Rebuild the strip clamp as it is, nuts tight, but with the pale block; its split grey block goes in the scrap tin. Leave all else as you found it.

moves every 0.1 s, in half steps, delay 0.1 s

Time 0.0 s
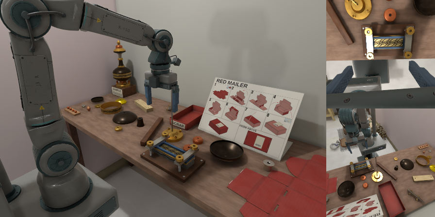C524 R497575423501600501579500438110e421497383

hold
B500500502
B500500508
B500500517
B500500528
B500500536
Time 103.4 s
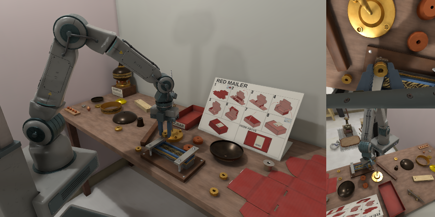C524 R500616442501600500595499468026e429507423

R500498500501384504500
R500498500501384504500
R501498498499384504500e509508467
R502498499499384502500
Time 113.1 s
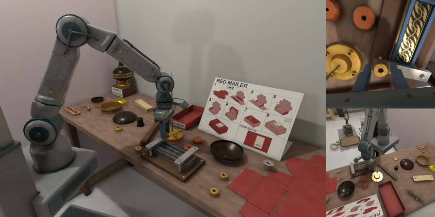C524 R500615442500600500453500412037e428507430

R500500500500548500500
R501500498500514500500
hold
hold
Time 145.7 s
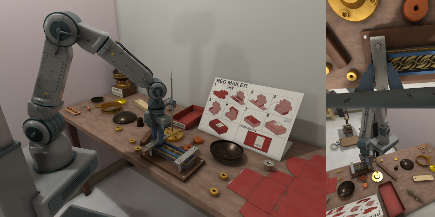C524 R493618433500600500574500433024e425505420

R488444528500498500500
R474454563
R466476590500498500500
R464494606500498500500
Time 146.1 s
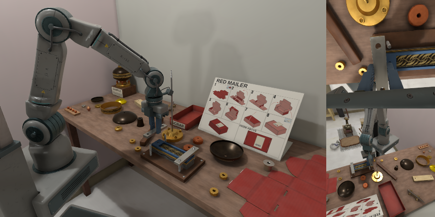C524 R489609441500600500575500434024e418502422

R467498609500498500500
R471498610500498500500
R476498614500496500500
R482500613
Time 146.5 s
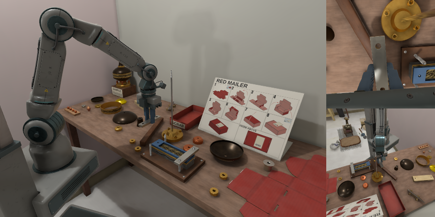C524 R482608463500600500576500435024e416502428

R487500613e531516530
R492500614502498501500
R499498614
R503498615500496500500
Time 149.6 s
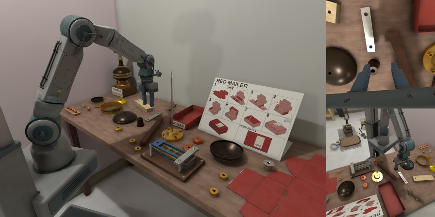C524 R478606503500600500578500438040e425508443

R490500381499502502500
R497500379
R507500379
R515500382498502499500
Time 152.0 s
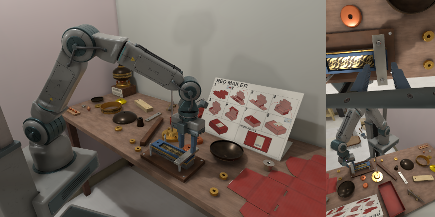C524 R520611408500600500575500433040e441515411

R500536500
R500542500
R502530501e511510491
R500516500
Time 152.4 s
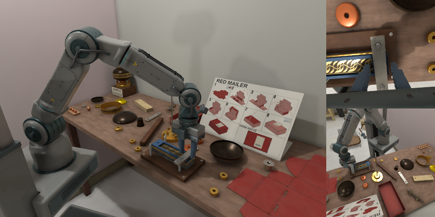C524 R520617408500600500575500433040e443517411

R500508500
hold
R499500502
R500500500500500500460
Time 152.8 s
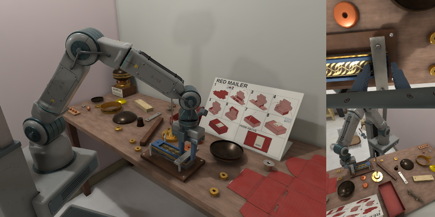C524 R520619408500600500575500433040e443518409

hold
hold
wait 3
R500486500
R502472499
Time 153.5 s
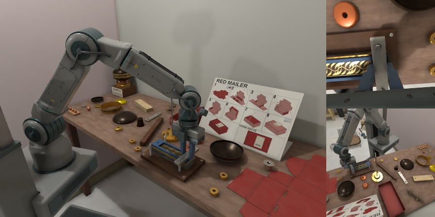C524 R520619408500600500575500433024e443518409

R512452489500498500500
R524444474500496500500
R552460442499494498500
R566494427500494500500
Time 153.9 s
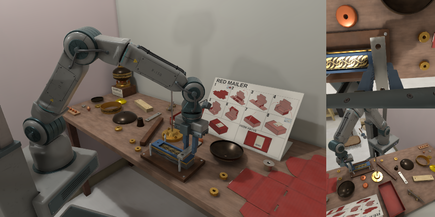C524 R524610405500600500576500435024e442517409

R566544429500492500500
R550576448500492500500
R525592472
R509590490
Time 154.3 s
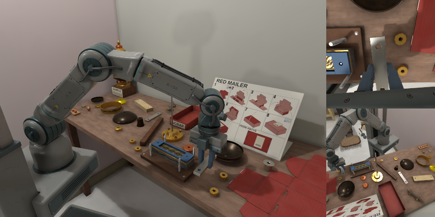C524 R535617393499600500579501438024e453528403

R499570502
R498544501
R498518499
R498508499501500498513
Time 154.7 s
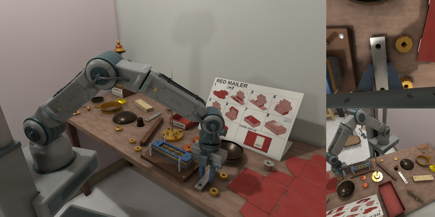C524 R536632392500600500579500439024e458534401

hold
hold
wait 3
R499478502
R499452502499502502500
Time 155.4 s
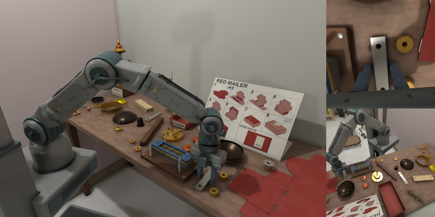C524 R536633392500600500579500439037e458534401

R499416504500518500500
R491402508500538500527
R471404529500568500500
R447424554499592502500e445436547
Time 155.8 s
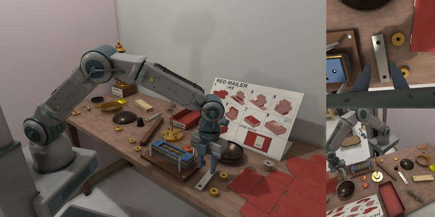C524 R535619393500600500571500429037e453528404

R427454573500604500500
R419478579500606500500
R416494582499608502500
R416500584499606502500
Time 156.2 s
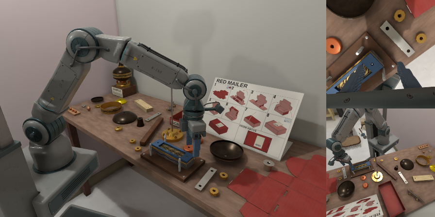C524 R524608403501600500520500402064e441515414

R422508576498600501500
R434516564498588499500
R459526540500560500500
R482530518502534501500
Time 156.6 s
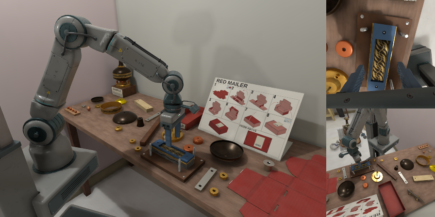C524 R506609420500600499445500416064e430508425

R497522503
hold
hold
hold
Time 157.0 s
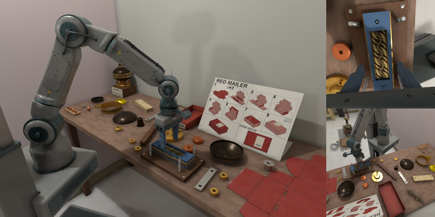C524 R504614423500600500433500425064e430508426

hold
R498518499
R499534498
R501540498
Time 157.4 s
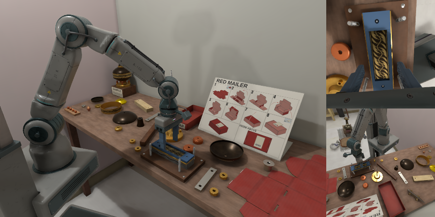C524 R504614423500600500434500425064e430508426

R500528500
R500516500
R500506500
hold
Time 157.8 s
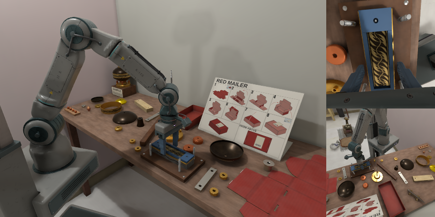C524 R504621422500600500434500425064e433510427

R500500500500500500460
R500500500500500500460
R500500500500500500460
R500500500500500500490
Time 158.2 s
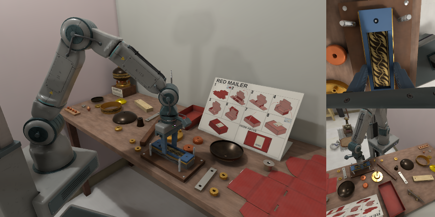C524 R504621422500600500434500425049e434510427

R500500500500500500490
R500500500500500500490
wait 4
R500488500
R500476500
R500458500
R496448505498494499500
R473448528498476499500
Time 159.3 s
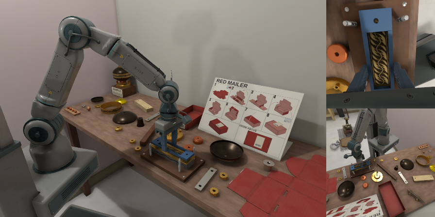C524 R504618422500600500434500425049e432509426

R447458554500458500500
R428476571502448501500
R422490576500446500500
R419498579500446500500
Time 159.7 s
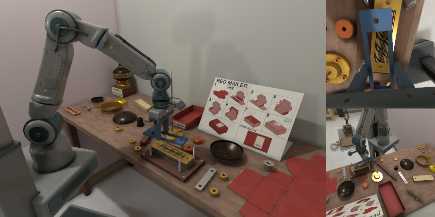C524 R497609429500600500449500414049e421504427

R419498581500446500500
R419498579499446502500
R419498579499446502500
R419498579502446501500
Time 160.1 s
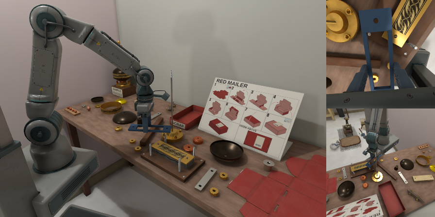C524 R481609445500600500485500401049e409500429

R420498577502446501500
R422508576500446500500
R427522575500446500500
R442552558500448500500
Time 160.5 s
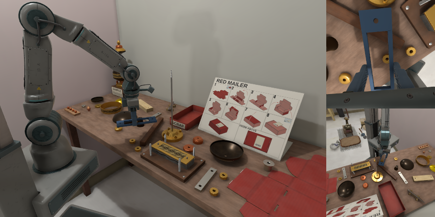C524 R462609462500600500528500404049e400498430

R460578539501456502500e548512522
R481590517501472502500
R495582505
R498558501
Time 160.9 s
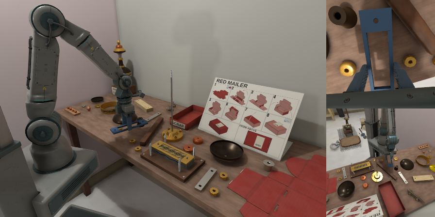C524 R453621471500600500554500416049e407500434

R500538500
R501516498
R502508499500500500513
R500502500500500500500
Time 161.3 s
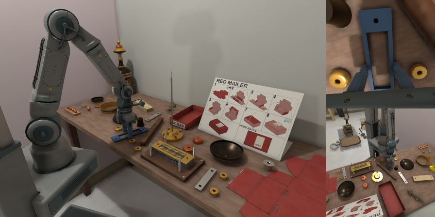C524 R453633471500600500556500417049e414502438

hold
hold
R500500500
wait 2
R500480500
R500458500
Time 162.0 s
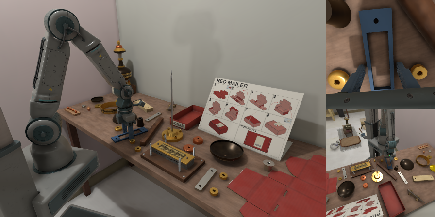C524 R453633471500600500556500417062e415502438

R501428498500506500500
R506412493500514500508
R523410477500530500500
R543424458500544500500
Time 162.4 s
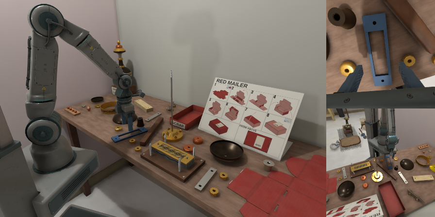C524 R454618470500600500551500414070e405499433

R563452439500552500500
R572476429498552499500
R576494424498554501500
R578500424500554500500
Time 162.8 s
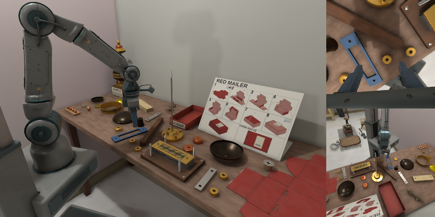C524 R465609460500600500522500403070e401498429

R578500422500552500500
R578500422498552499500
R578500422498552499500
R578502424500552500500
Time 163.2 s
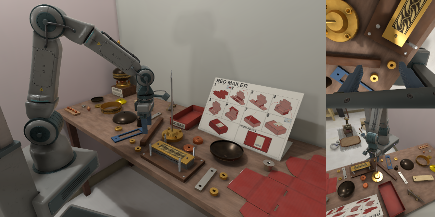C524 R483609443499600500481500402070e411500428

R578500424500552500500
R577504426499552498500e558522485
R567514434499548498500
R553526446498542499500
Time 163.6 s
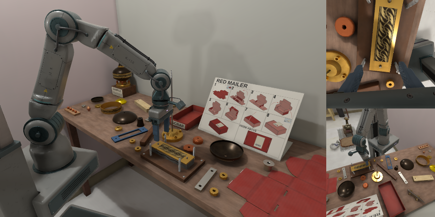C524 R498609428500600500447500415070e422504427

R532532469500526500500
R513530489500512500500
R501518498501504498500
hold
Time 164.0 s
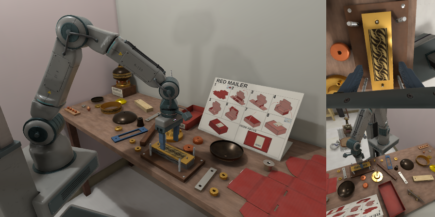C524 R504615422499600500434500425070e431508426

hold
hold
hold
R500512500
R500524500
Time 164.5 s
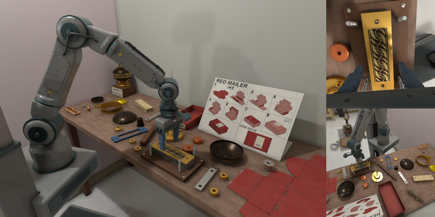C524 R504616422500600500433500425070e431508426

R500534500
R500534500
R499528502
R500518500
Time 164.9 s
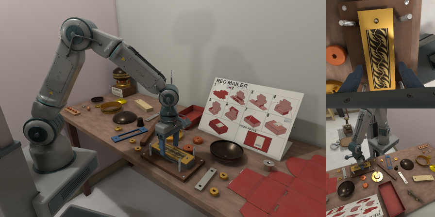C524 R504622422500600500433500425070e434510426

R500510500
hold
hold
R500500500500500500460
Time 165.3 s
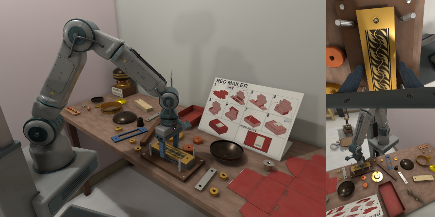C524 R504624423500600500433500425070e435511426

R500500500500500500460
R500500500500500500460
R500500500500500500490
R500500500500500500490
R500500500500500500490
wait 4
R500488500
R500474500
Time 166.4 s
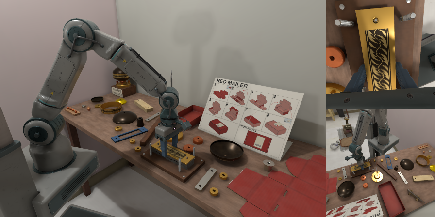C524 R504624422500600500433500425055e435511426

R500458500
R495450503500498500500
R480438519500480500500
R459434540500462500500
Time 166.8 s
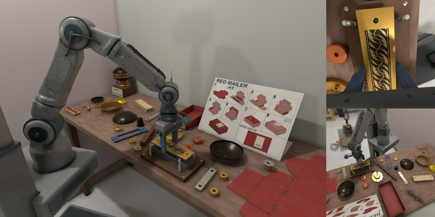C524 R504618423500600500434500425055e432509426

R438452564498450499500
R425480574500446500500
R419496581500444500500
R417498580500446500500
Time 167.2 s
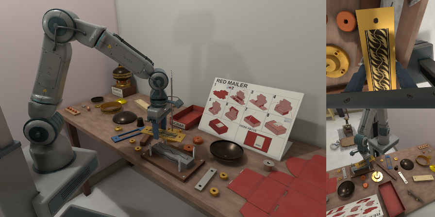C524 R493609434500600500460500408055e419503427

R416496582500446500500
R417498580502446501500
R417496578502444501500
R417498578500446500500
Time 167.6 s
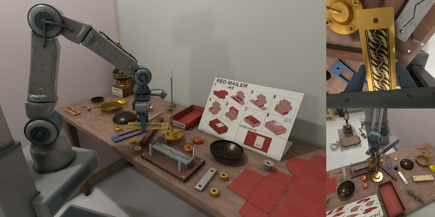C524 R476609450500600500497500400055e407499429

R419506581500446500500
R422520578500446500500
R439548562499446502500
R457574542499452502500
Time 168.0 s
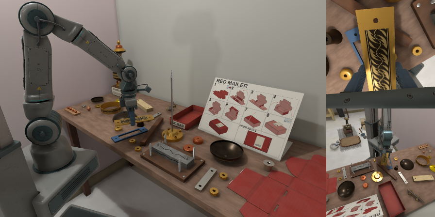C524 R461610464500600500531500405055e400498430

R477588523502470501500
R491582508e566520525
R498560499e553520517
R501538498
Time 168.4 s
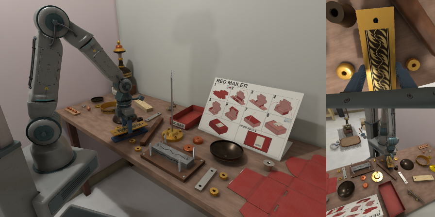C524 R453627471500600500556500417055e410501436

R500516500500500500500
R500508500500500500513
hold
hold
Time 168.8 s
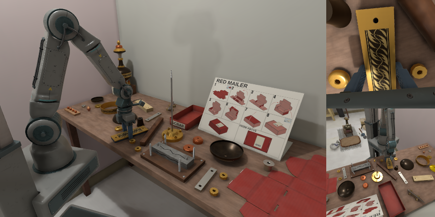C524 R453633471500600500556500417055e414502438

hold
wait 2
R500482500
R501458498
R502426499500506500500
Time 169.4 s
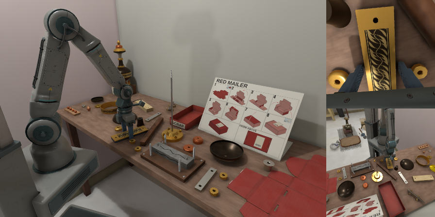C524 R453633471500600500556500417068e414502437

R506408493500514500494
R523410477500530500500
R544426456500544500500
R563454439499552502500
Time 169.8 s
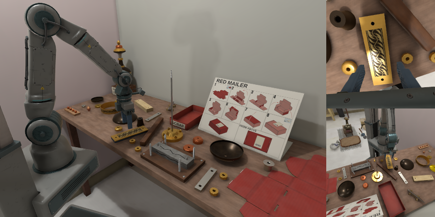C524 R455615469500600500547500412062e401498431

R574476430498552501500
R578494422498552499500
R581500421498552499500
R578500422500552500500
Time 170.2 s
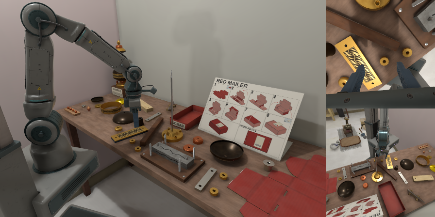C524 R469609456500600500513500401062e403498429

R578500424500552500500
R578500422499552498500
R578500422499554498500
R578502422500554500500
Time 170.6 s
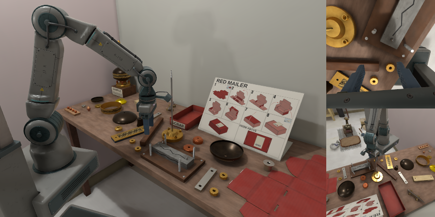C524 R485609441500600500476500403062e413501428

R577506426500552500500e561524484
R566520436498546499500
R552532450498540499500
R529538473500526500500
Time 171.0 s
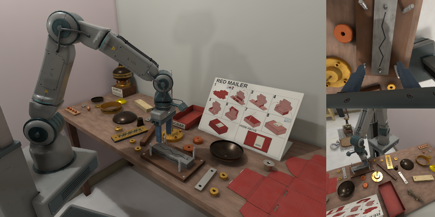C524 R500611426499600500444500417062e426506426

R512532489501514498500
R501520498
hold
hold
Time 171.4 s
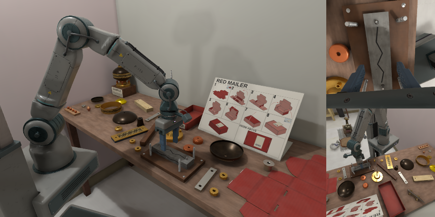C524 R504617422500600500433500426062e432509426

hold
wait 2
R500512500
R501526498
R501536498
